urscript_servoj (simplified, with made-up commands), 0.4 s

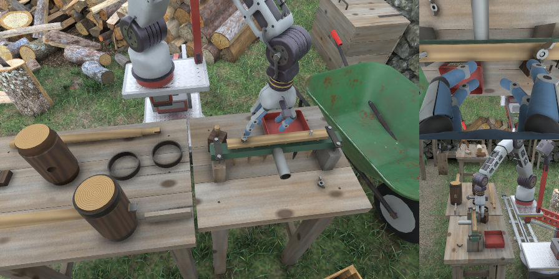R joints -42 29 101 0 50 132, 696 368 162, 0 0 -100, 1 -100 0, 84, tips 18 -28 147, 18 72 147, -18 28 147, -18 -27 147. Torso joints 411. Base. Camera 1194 146 739, -63 5 -78, 11 99 -3
servoj([-0.7290, 0.5042, 1.7611, -0.0069, 0.8765, 2.2989])
rq_move(85)
set_thumb([0.018, -0.028, 0.147])
set_index([0.018, 0.072, 0.147])
set_middle([-0.018, 0.028, 0.147])
set_ring([-0.018, -0.027, 0.147])
set_torso([0.411])
set_base([0.000, 0.000, 0.0000])

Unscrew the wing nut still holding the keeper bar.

servoj([-0.6682, 0.5087, 1.7513, -0.0049, 0.8837, 2.2422])
rq_move(81)
set_thumb([0.019, -0.028, 0.147])
set_index([0.018, 0.074, 0.147])
set_middle([-0.018, 0.029, 0.148])
set_ring([-0.018, -0.028, 0.147])
set_base([0.000, 0.000, -0.0003])
